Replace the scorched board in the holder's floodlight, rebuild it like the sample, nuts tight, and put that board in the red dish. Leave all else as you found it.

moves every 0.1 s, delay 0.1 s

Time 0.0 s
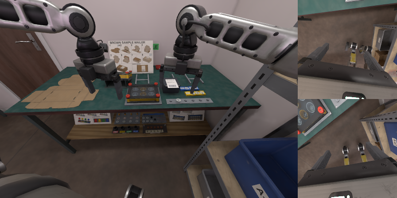C541 R527562329500600500596500471110e580520281 L460561320500600500596500471110e398496284 E517541

hold
B500500503
B501500509
B502500519
B503500529
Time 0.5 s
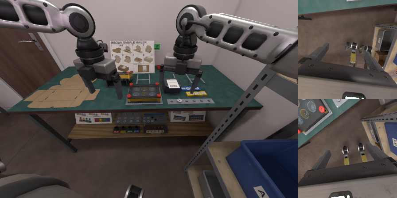C541 R527562329500600500596500471110e580520280 L460561320500600500596500471110e398496285 E517541

R499500500 L499500500 B504500538
B505500547
B505500555
R499500500 B506501561
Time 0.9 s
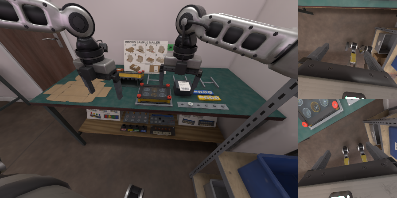C541 R527562329500600500596500471110e581520279 L460561320500600500596500471110e399496286 E517541

R499500500 L499500499 B507501567
B508500572
B508500577
B508501579
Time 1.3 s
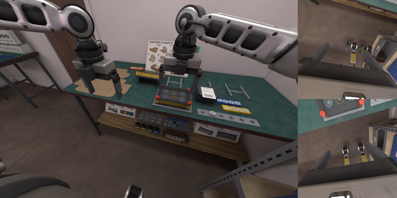C541 R527562329500600500596500471110e580520281 L460561320500600500596500471110e398496284 E517541

B508501581
R499500500 B508501582
L500500500 B508500581
B508500579
